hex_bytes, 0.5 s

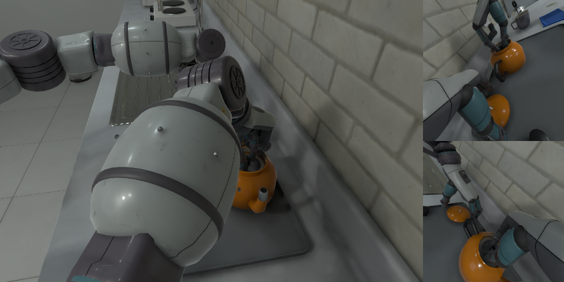R 79 414 467, 0 100 1, 80 -1 60, 3, tips 21 41 153, 24 73 155, 9 56 78. L 60 486 664, 2 100 -2, -69 3 72, 103, tips 22 4 154, 30 -119 155, 6 -120 155. Camera 520, -1 62 79, 100 1 0

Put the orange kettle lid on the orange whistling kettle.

7CE75C5858027FE864E9B7FC7B28047EE8568048007F384E7FC80187B7F58027FE216800800800800800800800800800
